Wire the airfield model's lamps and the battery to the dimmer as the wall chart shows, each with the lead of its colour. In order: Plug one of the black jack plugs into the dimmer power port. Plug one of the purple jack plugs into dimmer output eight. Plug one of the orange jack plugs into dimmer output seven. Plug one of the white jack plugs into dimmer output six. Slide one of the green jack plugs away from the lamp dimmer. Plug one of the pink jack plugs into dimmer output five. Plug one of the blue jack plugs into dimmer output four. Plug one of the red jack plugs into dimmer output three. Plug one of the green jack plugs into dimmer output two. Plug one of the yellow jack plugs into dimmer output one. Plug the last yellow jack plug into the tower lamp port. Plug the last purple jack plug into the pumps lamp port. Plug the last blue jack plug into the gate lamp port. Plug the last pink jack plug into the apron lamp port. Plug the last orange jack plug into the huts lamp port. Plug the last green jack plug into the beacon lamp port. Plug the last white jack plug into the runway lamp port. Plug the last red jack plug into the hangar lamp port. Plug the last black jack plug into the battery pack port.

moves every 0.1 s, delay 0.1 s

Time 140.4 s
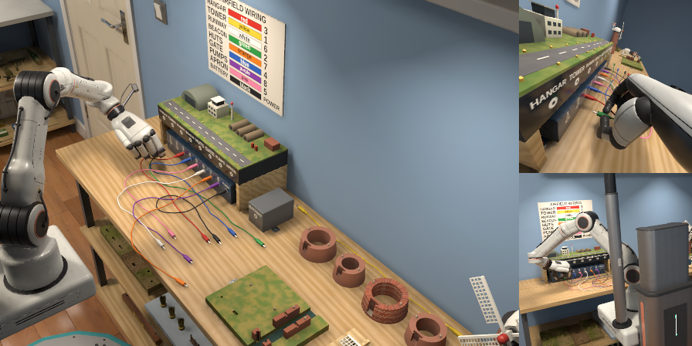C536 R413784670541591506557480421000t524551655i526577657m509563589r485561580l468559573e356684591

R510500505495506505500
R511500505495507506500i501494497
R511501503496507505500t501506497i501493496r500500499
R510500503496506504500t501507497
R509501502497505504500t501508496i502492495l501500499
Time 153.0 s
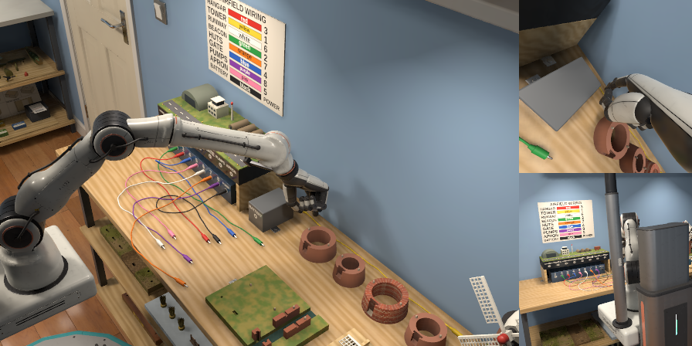C536 R531782578507594466569520570000t546610635i541656672m507557591r486553584l469553578e415693546

R501506499
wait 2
R501503499
R501504499
Ri501501500
R500504498
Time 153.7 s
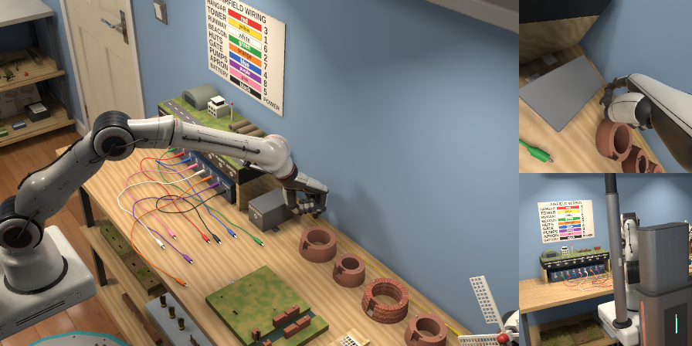C536 R531784578507594467569519570000t546610635i540655672m507557591r486553584l469553578e415693546

R499504498499501501500
R498504498499502502500
R495504498499504502500
R493504497498506501500
R490504496498508501500
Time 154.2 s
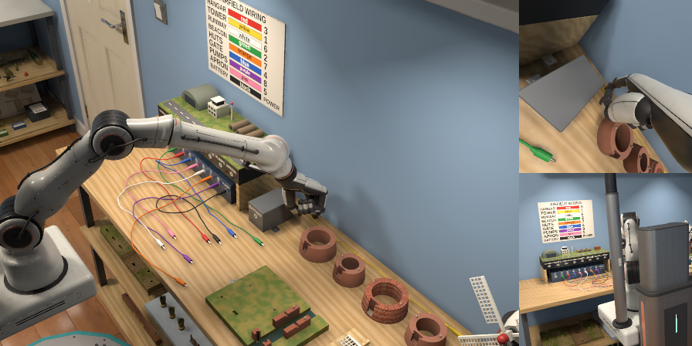C536 R530784578506594468571519568000t546610635i541658672m507557591r486553584l469553578e414692546

R487504496499509502500i500497502
R484504493499509502500i500496502
R481504489498508502500i500495502
R479504485498506502500i501496502
R477504482i501495502
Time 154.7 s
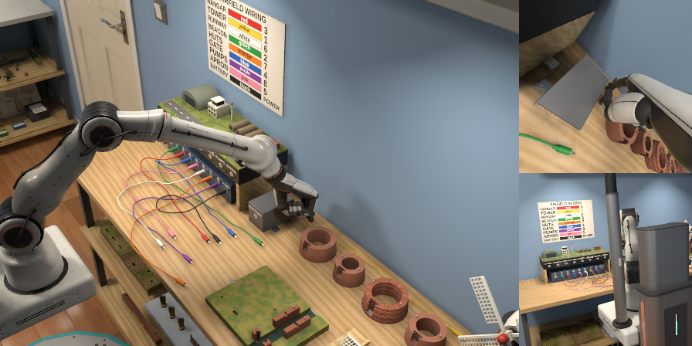C536 R522784576502594467581518556000t546610635i541660671m507557591r486553584l469553578e408686546

R476504480
R477504479i500495502
R478505477i500495502
R479505476
R480505474
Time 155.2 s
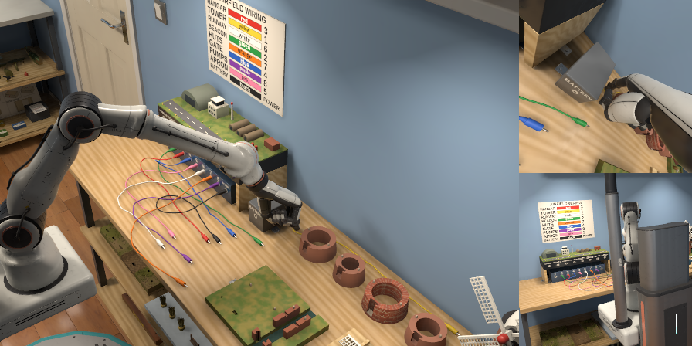C536 R511784566502594467583517554000t546610635i541659672m507557591r486553584l469553578e398677541

R482505474i500494502
R484505473
R483505473i500493502
R484505473i500493502
R485505475i500492502
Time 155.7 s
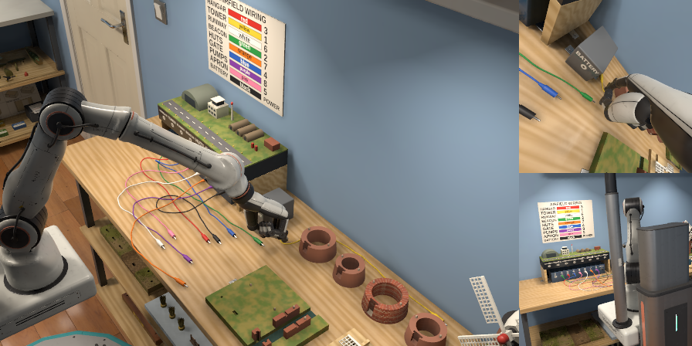C536 R501784553502594467583517553000t546610635i541657672m507557591r486553584l469553578e390672536

R487505479
R489506483
R492506488
hold
hold
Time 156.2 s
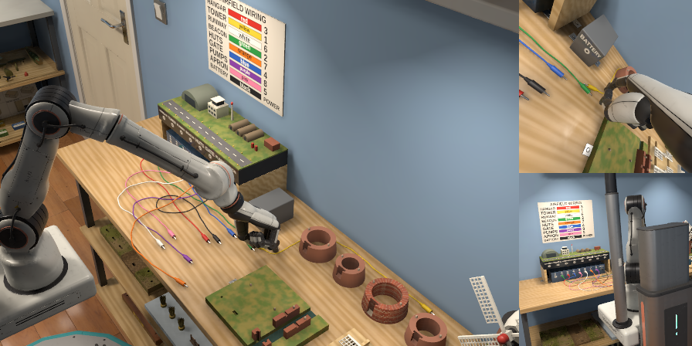C536 R495784543501594467583517553000t546610635i541655672m507557591r486553584l469553578e386670533

Ri500495502
hold
R500506495i500496501
R501506492i500497501
R503506488i500497501
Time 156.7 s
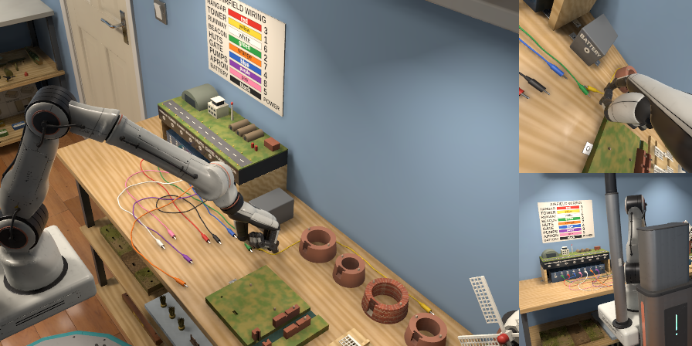C536 R495784543501595467583517553000t546610635i542654672m507557591r486553584l469553578e386670533

R505506486
R505506486i499497501
R505506487
R504504491i498497501
R502501498
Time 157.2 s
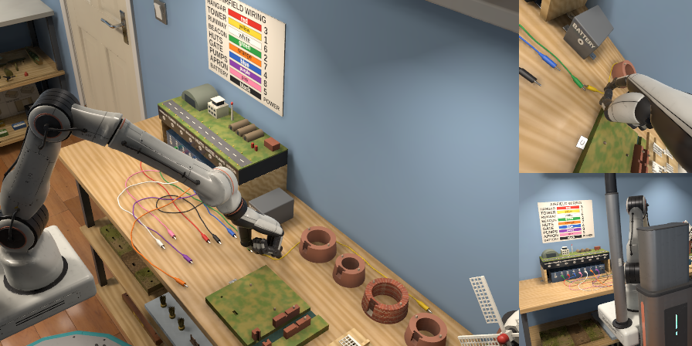C536 R498784537500595468583517552000t546610635i542655672m507557591r486553584l469553578e388671531

R501493504i498498502
R501481509
R500473514i500502499
R499471516i501503498
R499478512
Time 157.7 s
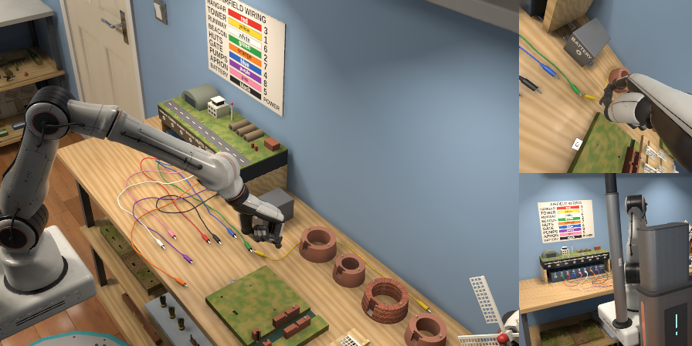C536 R498777541500594466582520554000t546610635i540653674m507557591r486553584l469553578e386670533

R500491505
R501500500
hold
R501501499
hold
hold
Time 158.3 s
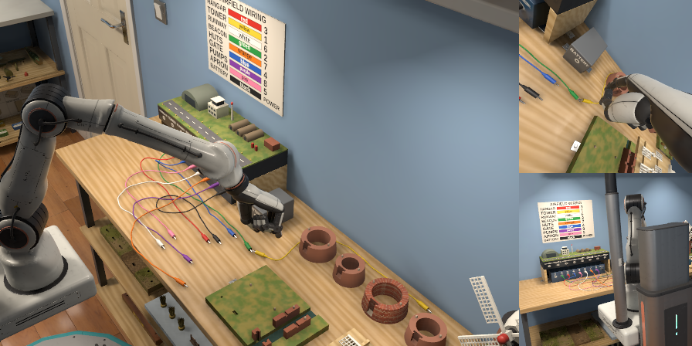C536 R497771545499594466582520553000t546610635i541656672m507557591r486553584l469553578e384669534

R502503500
hold
hold
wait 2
Rt500491511i497499501m500500501
Rt496461534i491497503m501501505r500501502
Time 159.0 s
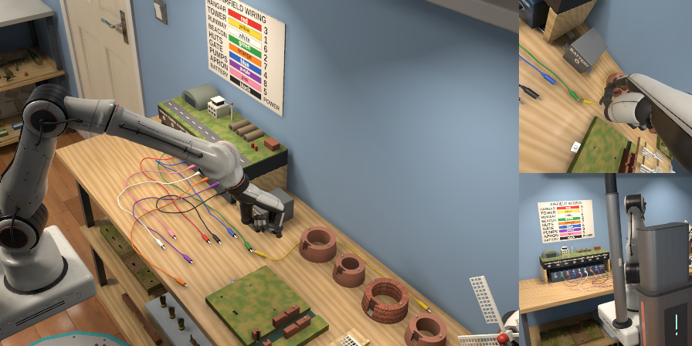C536 R498771545499594466582520553000t546610635i541656672m507557591r486553584l469553578e384669534

Rt487424543i488494504m501501508r500500502l500500502
Rt481402529i489493503m501504512r500502506l501500502
Rt481420508i490495502m501504510r500501505l501502506
Rt487452495m500503506
Rt494478495r500501502
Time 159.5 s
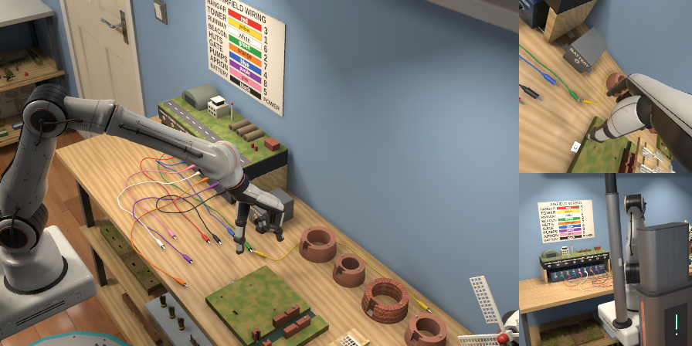C536 R498771545499594466582520553065t531518681i527650676m509560602r486555588l470553580e384669534

Ri499500500r500501502
Rt499503501i499497501r500502503
R501504500503498501500t499511501i499492501
R501507502507496502500t500515501i500488501
R502509504510494504500i500489500
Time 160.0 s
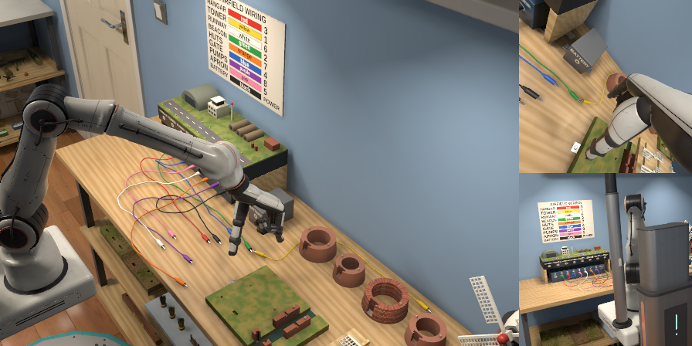C536 R498771545499594466582520554094t521488676i521646677m509562606r486557593l470555584e384669534

R503511505512493505500t500509500i500488500
R503513506513492506500t500511500i500487500
R503514506514492506500t500511500i500488500
R505514506515492507500t500510500i500488500
R505515506515491507500t500509499i500488493
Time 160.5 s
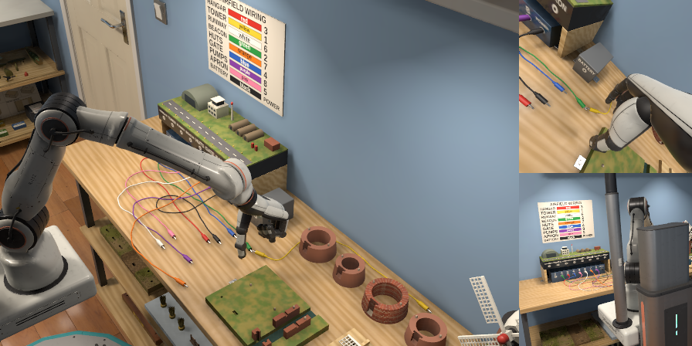C536 R498777550495599487571513569060t521510677i521622678m509562606r486557593l470555584e393673530

R505516505515491508500t500509497i500488487
R505515505514492508500t500508492i502488480
R506514503512493508500t500509486i502489486
R505513501510494507500t501507486i502490493
R504513499507496505500t500504490i501491499
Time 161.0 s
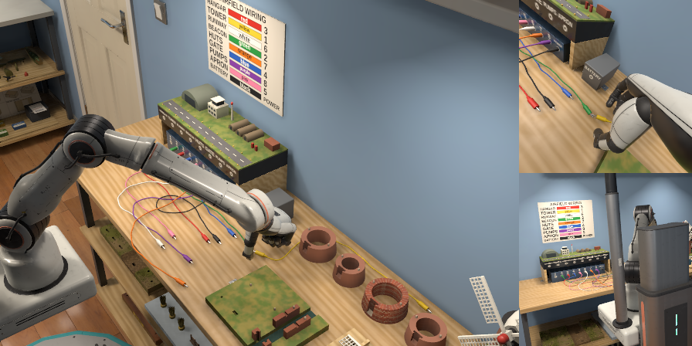C536 R499785555481598510558503581034t522526668i523600658m509562606r486557593l470555584e408686524

R503511499504498503500t502507492i501495500
R502507500t502511495i501495500
R502502499501500500500t502510497i500497500
R502501499t501507499
Rt500502500
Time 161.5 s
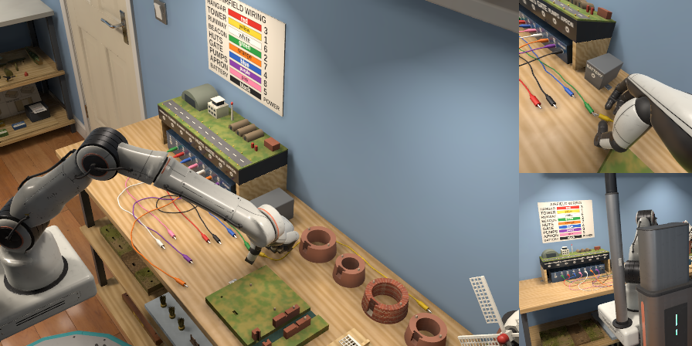C536 R499789555476596515554500584016t524539655i525590657m509562605r486557593l470555584e414691522

Rt500501500
Rt500499500
R503500499t500501499i501496499m500500499
Rt500502500i500499500m500501500
Rt500503499i500498499m500501500
Rt500501500i500501500m500500501
hold
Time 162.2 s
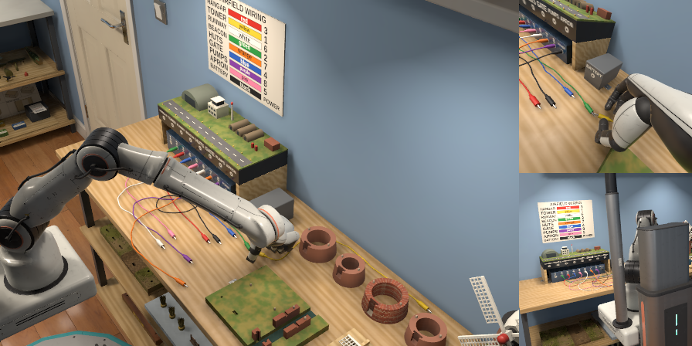C536 R499789555476596516554500584010t524544654i525589656m509562605r486557593l470555584e414692522

Ri500501500
R504502498500499500500t500504500i500495500
R506505498500498501500t500505500
R506508498500498501500i500495500
R504510499t500503500i501495500
R502510499i501495500
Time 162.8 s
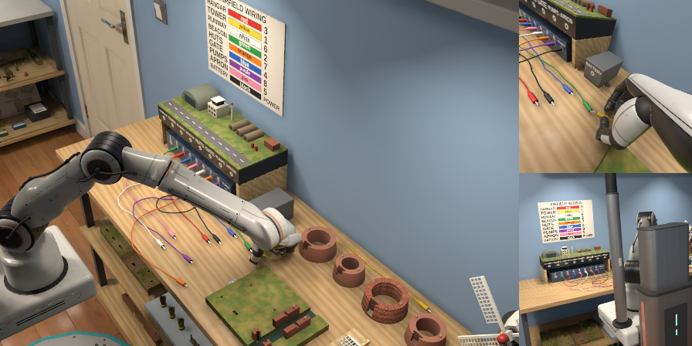C536 R501791555475596515553500585004t524548654i525585657m509562605r486557593l470555584e416694522

R502507499t500503500i501495500
R503503499t500503500i500495500
Rt500504500i500495500
Rt500501499i500498498
R502501499t501506497i501494496m500500497r500500497l500500498
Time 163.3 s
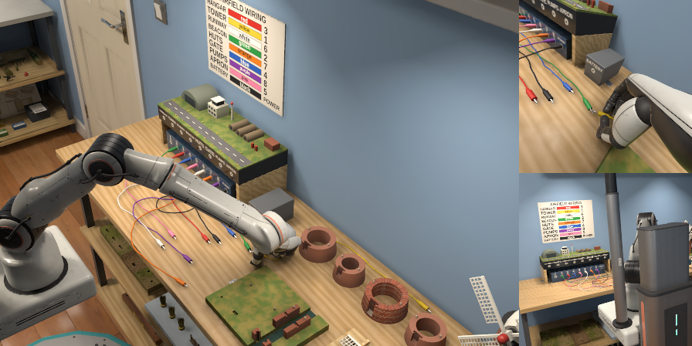C536 R501794555475596515553500585000t524551655i526579658m509562605r486557593l470555584e417695522

Rt501510494i502489493m500499495r500500496l501500496
Rt501512494i502488493r500500496l501501496
Rt501513495i502488494m500500495r500500496l501501496
Rt501512495i502489494m500500495r500500496l501501496
R503495499t501511496i502490495m500500496r500501496
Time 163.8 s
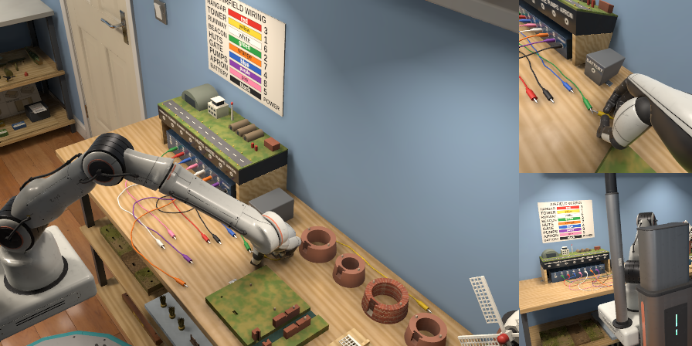C536 R501794555475596515553500585000t524552654i526577656m509561599r486557587l470556579e417695522

R502489499t501510496m500500496r499501496l500501497
R501482499500501502500t501509496i502491495m500500496r499501496l500501497
R497477499500503504500m500500496r499501496l500501497
R486476500499505505500m500501496l500501497
R473477501498506505500t501508496i501491496r500502498l500501498
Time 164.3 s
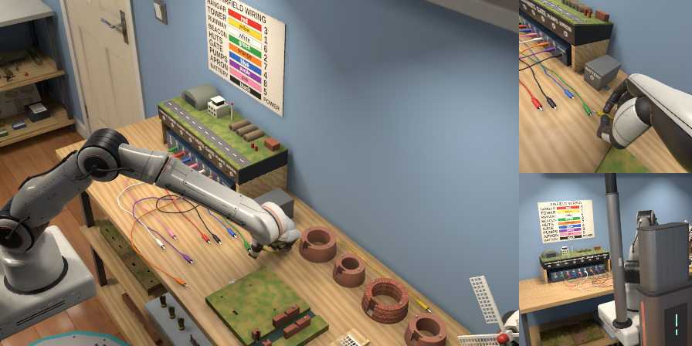C536 R499785555473595516555502583000t524552654i527577657m509561592r486558581l469558574e414692522

R463483504497507505500m500502498r500502499l500501499
R458488507497507506500m500502499r500502499
R456491511497507506500r499502499
R456491514496507505500
R456492516496507505500
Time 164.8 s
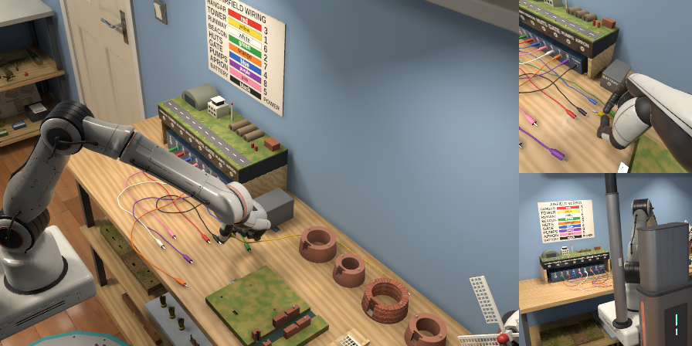C536 R476777560467593515566511574000t524552654i526577657m509564589r486561579l469559572e396676526

R457492517496507504500
R457493519495507503500
R457493521494507503500
R459493523494507503500
R462493525494507502500
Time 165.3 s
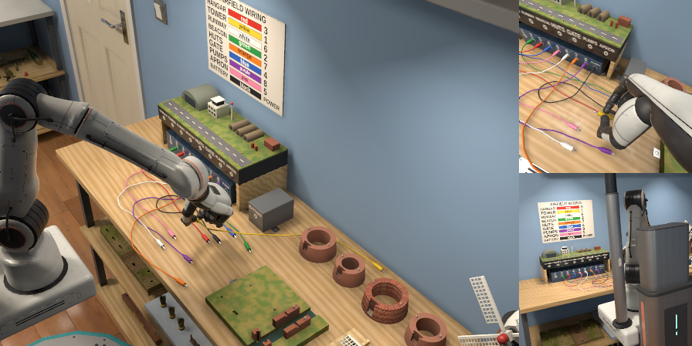C536 R452773571464593512576521562000t524552654i526577657m509564589r485561579l469559572e370664532

R466494531494507501500
R472495537494506500500
R478497541493506500500
R482499542493506499500
R478499538494505498500
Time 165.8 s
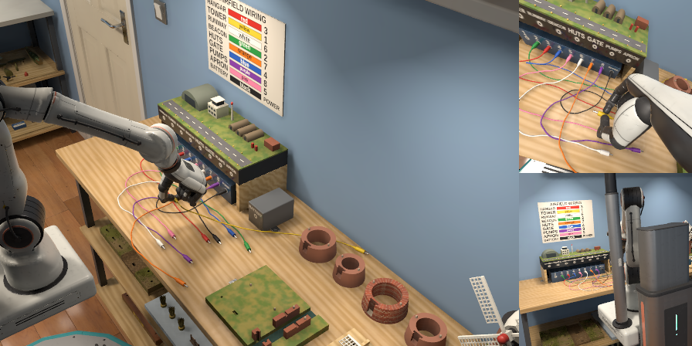C536 R437770588466594507583527549000t524552654i526577657m509564589r485561579l469559572e349661533

R470499535494506497500
R464498531495507496500
R461498528496507496500
R460498526497508497500
R460498525497508497500
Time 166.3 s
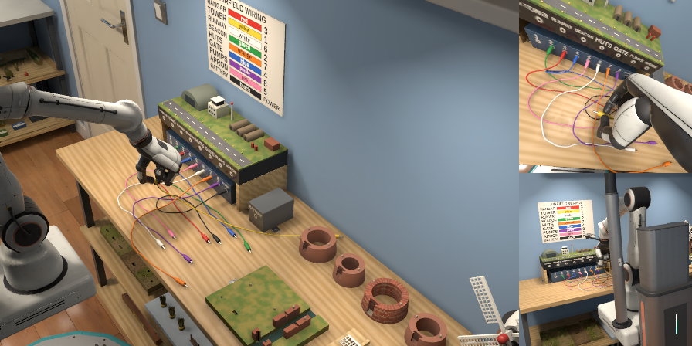C536 R417768610474597500591525534000t524552654i526577657m509564589r485561579l469559572e338662525

R460499525497507496500
R460498525498507496500
R459499525498507496500
R459499525499507496500
R460499525499508496500
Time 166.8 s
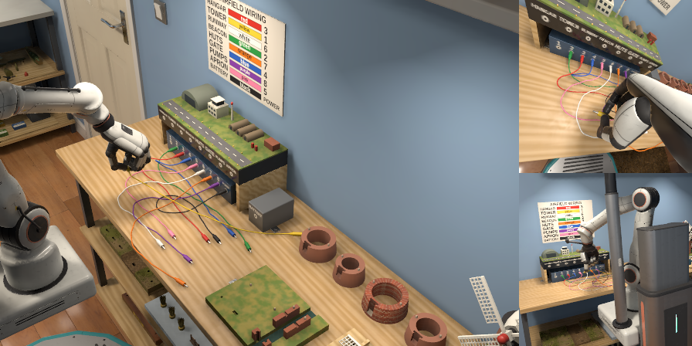C536 R397767623484599498596516521000t524552654i526577657m509564589r485561579l469559572e340663517

R459499524500508497500
R458499523500507497500
R457499520501508497500
R455500517502508497500
R454500514502508498500
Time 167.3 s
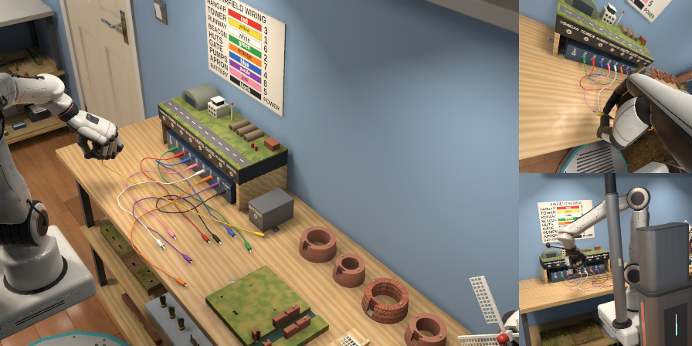C536 R371765638495600502600505505000t524552654i526577657m509564589r485561579l469559572e348662524

R453500508502508498500
R452500503503508499500
R454500499504508500500
R458500499504507500500
R464500504503506501500
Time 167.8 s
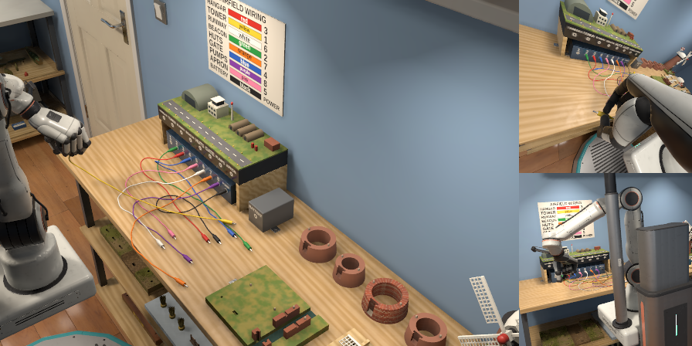C536 R346764643502599510600499491000t524552654i526577657m509564589r485561579l469559572e347661534

R474501510503505501500
R497503513502506501500
R519505515502508500500
R533507516502510499500
R537509515502511497500
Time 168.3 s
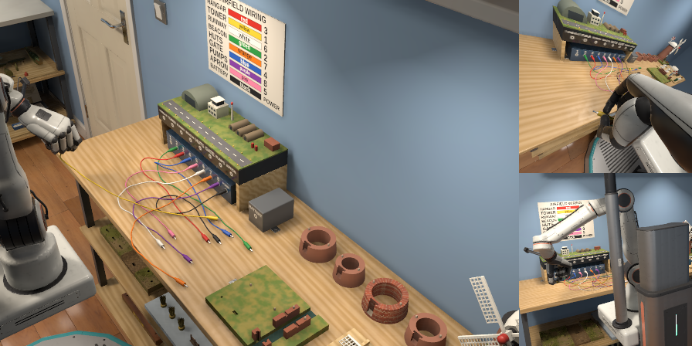C536 R340765649505599515598498480000t524552654i526577657m509564589r485561579l469559572e344662543

R541510517503512496500
R544512518503513495500
R545512518502514495500
R544512517502514494500
R544512518502514493500
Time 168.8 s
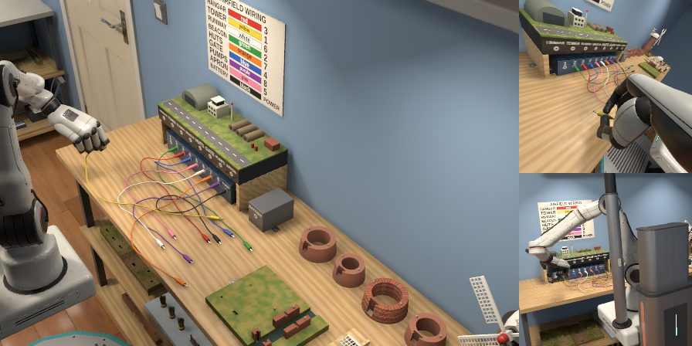C536 R365771660517597517589492455000t524552654i526577657m509564589r485561579l469559572e343665558

R544513518502514494500
R544513518502513494500
R544512517502513493500
R544513518501513493500
R543513518501513494500
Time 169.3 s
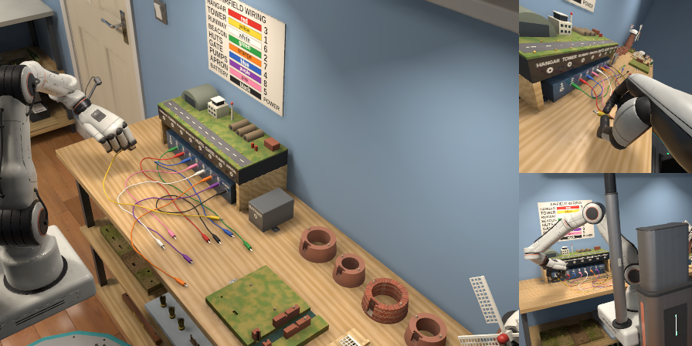C536 R386776669531594514575485436000t524552654i526577657m509564589r485561579l469559572e347674578

R538513516501512494500
R531513513500509495500
R522512509500506496500
R514510506
R507506502501500498500
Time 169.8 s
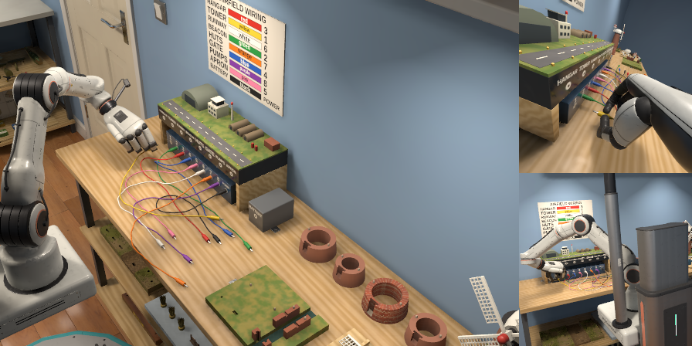C536 R405783678541591506558479422000t524552654i526577657m509564589r485561579l469559572e353687595

hold
hold
hold
R507499502499501502500
R512499506497503504500
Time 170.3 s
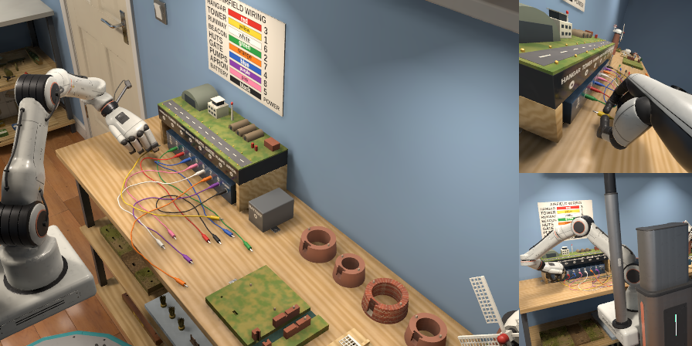C536 R407784679542591506558479421000t524552654i526577657m509564589r485561579l469559572e354689597

R516500509496504504500
R517500509497504504500
R514500506498502503500
R510500502
R506500499
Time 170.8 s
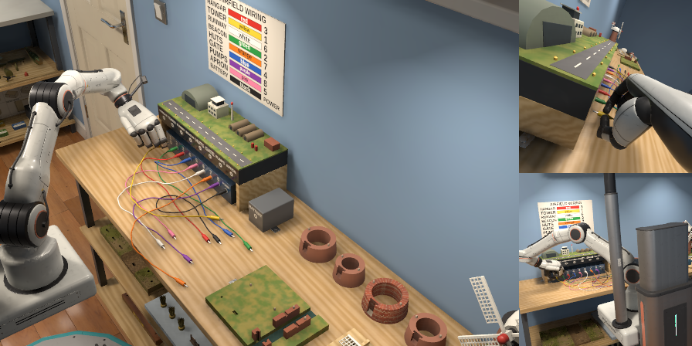C536 R413784684535594498554478419000t524552654i526577657m509564589r485561579l469559572e359698604

R505500498
R504500498
R504500497
R503500496500500499500
hold
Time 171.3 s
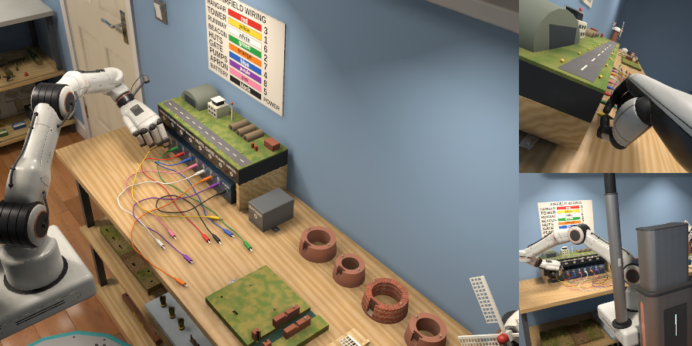C536 R415784685535593499554479419000t524552654i526577657m509564589r485561579l469559572e360700605

hold
hold
R503500497t501513493i502488493m500500501r500500501
R505500498t502518490i503484490
Ri503483490
R505500497t503519490i503482489m500500499r500501499
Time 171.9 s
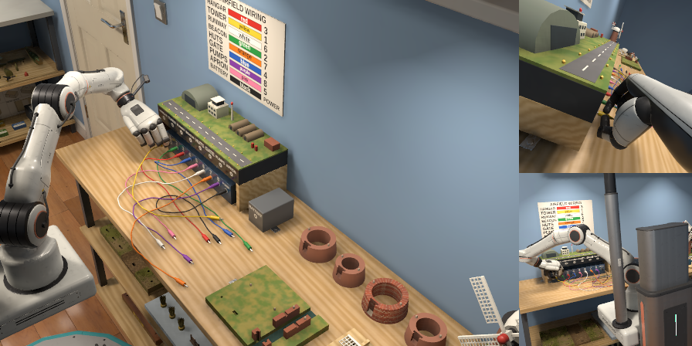C536 R415784686536593499554478418000t524553654i527577657m509564590r486561580l469559572e360700605

R505500498i499481488
R505501498
R506501498
R507501498
hold
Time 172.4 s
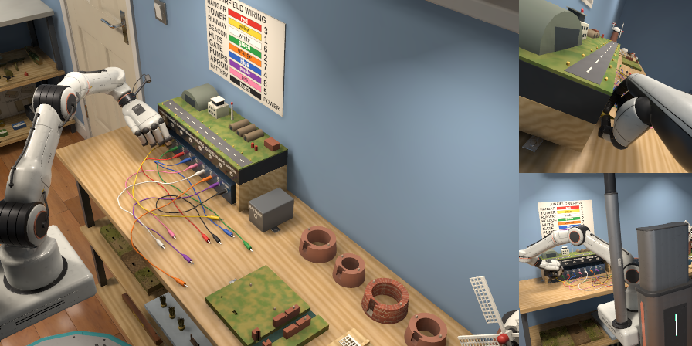C536 R416784686536593499553478418000t522553654i527577657m509564589r486561580l469559572e360701606

hold
hold
R506501496
R507501496
R508502496
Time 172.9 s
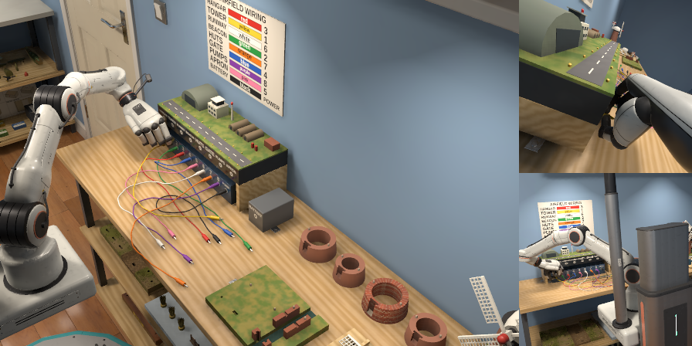C536 R417784687536593499553479418000t522554654i527578657m509564589r486561580l469559572e361702606

R508502497
hold
R508503495
hold
hold
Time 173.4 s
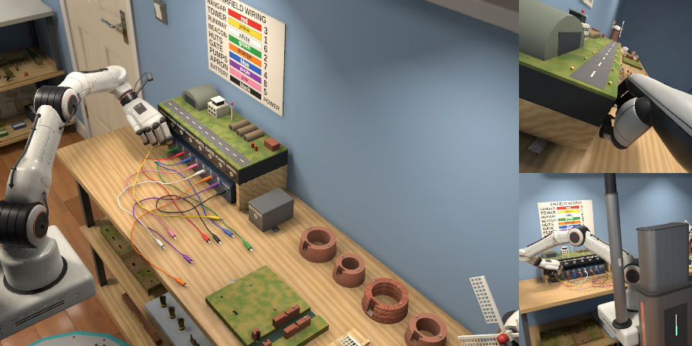C536 R418784688536593500553480418000t520554654i526578658m509564589r486561580l469559572e361702606

hold
R505503493t505514493i503483490
R504503492t502505498i501493497
Rt500499500i500501500
Rt500499500
R503503493t500498500i500502500
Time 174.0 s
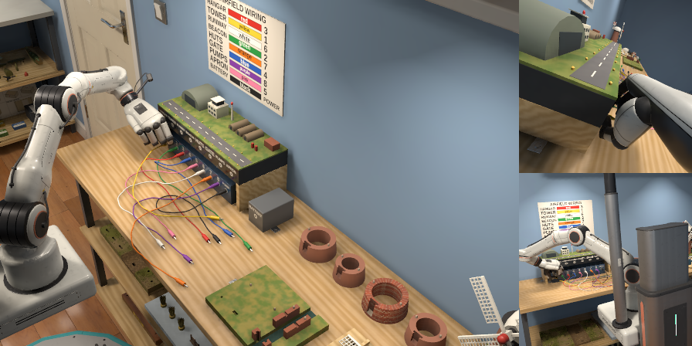C536 R418784688536593500554479418000t520553654i526579658m509564589r486561580l469559572e361702606

R501502493t501498500i500503500
R497502492499498501500t501495500i500507500m500499502r500499501l500499501
R494501490499497501500t502494500i499505499m500499508r500497504l501497504
R492500488499497501500t503496500m500499508r500495506l501496505
R492500489500497501500t503500500m500500509r500498509l501498507
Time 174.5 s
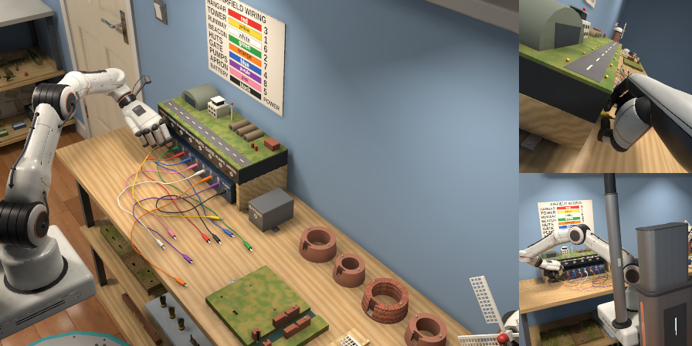C536 R416785686535594499556479420006t522546654i526585657m509563594r486559583l469557575e360700605

R495500492t502502501m500500503
Rm500500503r500500503l501500503
Rm499500503r500500503l501500502
Rr500500503l501500503
Rm500500503r500500503
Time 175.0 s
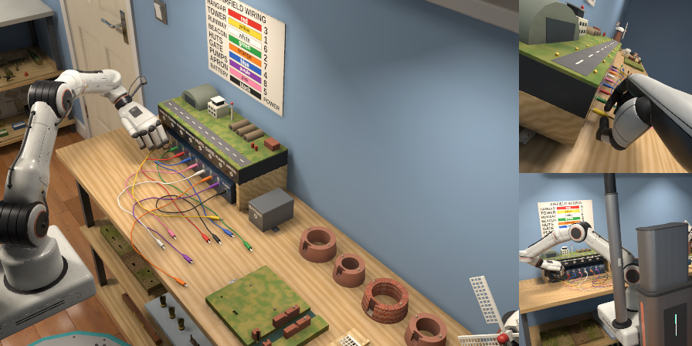C536 R413785684534594500558479421005t524548655i525586657m509562601r486557591l470555582e359697603

Rm500500503r500500502l500500502
Rm500500503
hold
R501499496
R500499496
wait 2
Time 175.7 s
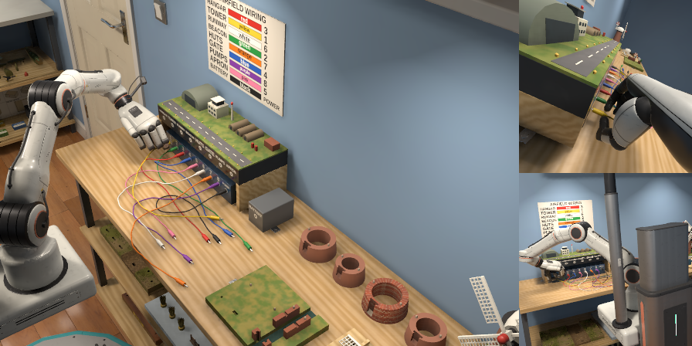C536 R413785684534594500558479421005t524548655i525586657m509562605r486557594l469555584e359697603

R502500496
hold
Rt500505500i500494500
hold
Rt500504500i501494500
Rt500503499i501494499
Rt500503499i501494499
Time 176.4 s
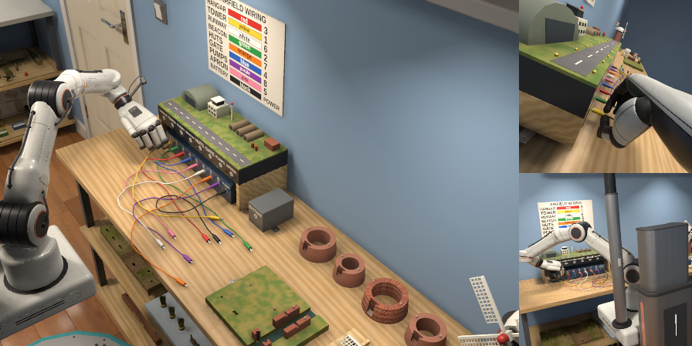C536 R413785684534594500558479421000t524553655i526580657m509562605r486557594l469555584e359696603

Rt500503500i500495500
Rt500501499i500497498
Rt501507496i501492495m500500496r500500496l501501497
Rt502513492i503488491l501501496
Rt502514492i502487492m500500495r500500496
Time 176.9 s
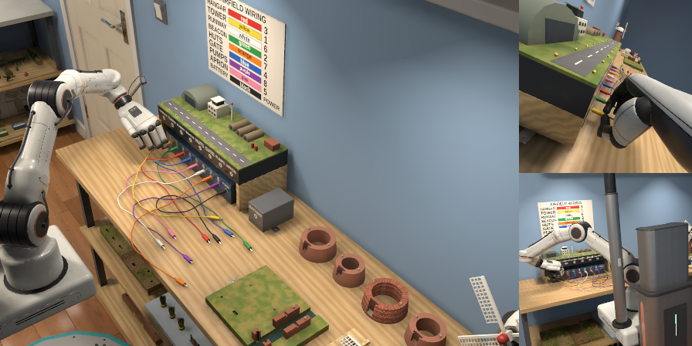C536 R413785684534594500557479421000t524554655i526576657m509562603r486557591l470556582e359696603

Rt502515493i503486492m500500495r500500496l501501496
Rr500500496
Rm500500496r500501496l501501497
Ri500485491m500500496r500501496l500501497
R503499499
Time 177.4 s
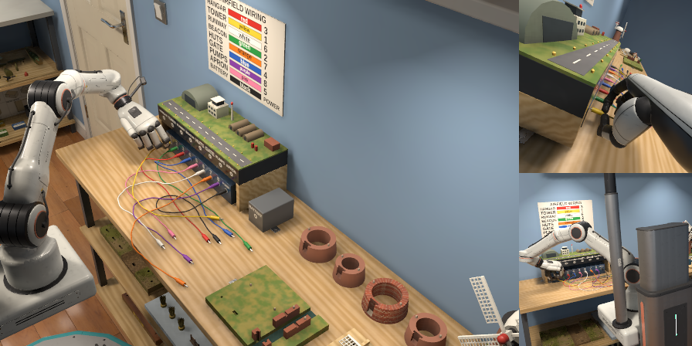C536 R413785683534594500557479421000t525555655i530577657m509562596r486558585l470558577e359696603

R505499499t501515492m500500496r499501496l500501497
R506499500
R507499501m500501497r500501497l500501498
R509500502m500502498r500502498
R510500502
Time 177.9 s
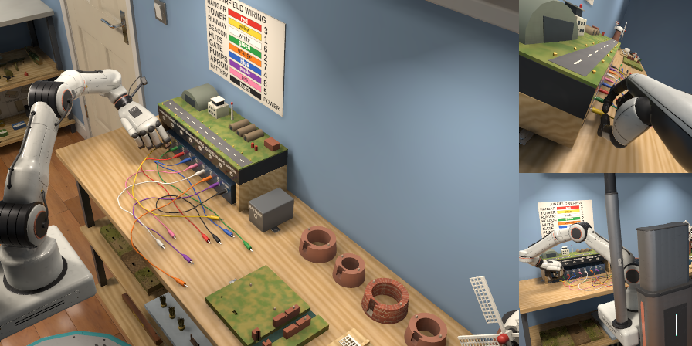C536 R413785683534594500557479420000t524555655i530577657m509562591r486559581l469559573e359697603

R508500501
hold
hold
R502500497t502512493i499486492m500500501r500501500
R499500494t502503497i498494495m500498507r500498503l501498505
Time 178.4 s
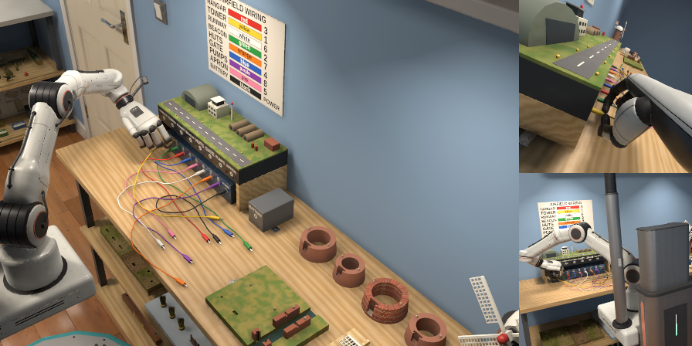C536 R414785684534594500557480420000t524555655i530577657m509564589r486560580l469559573e359698603

R498500493t500492501i496506499m500498512r500498507l502496507
Rt499489502i495513500m500501510r500497512l501498506
Rt499489502i496515501m500500508l500499503
R502500496499499500500t500495499i498508500m500500503r500500506l500499502
Ri500501500m500499502l500500502
